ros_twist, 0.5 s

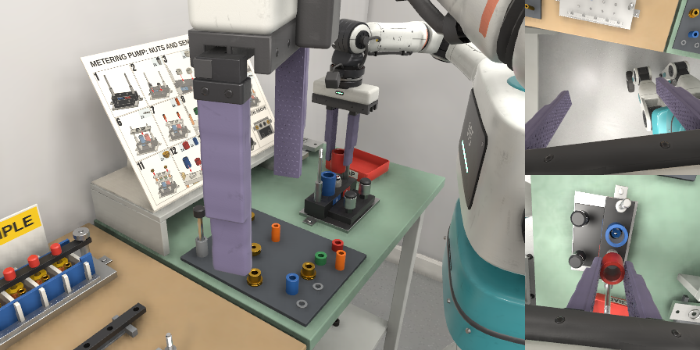R 355 -308 114, 0 0 -100, 95 -32 0, 33. L 330 320 366, 0 0 -100, 0 -100 0, 128. Base. Camera 240 609 549, 27 -84 -47, -95 -31 0

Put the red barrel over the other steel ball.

right_twist: {linear: {x: 0.000, y: 0.001, z: -0.036}, angular: {x: 0.00, y: 0.00, z: 0.00}}
right_gripper: {position: 0.023}
left_twist: {linear: {x: 0.000, y: 0.000, z: 0.000}, angular: {x: 0.00, y: 0.00, z: 0.00}}
left_gripper: {position: 0.128}
cmd_vel: {linear: {x: 0.000, y: 0.000}, angular: {z: 0.000}}
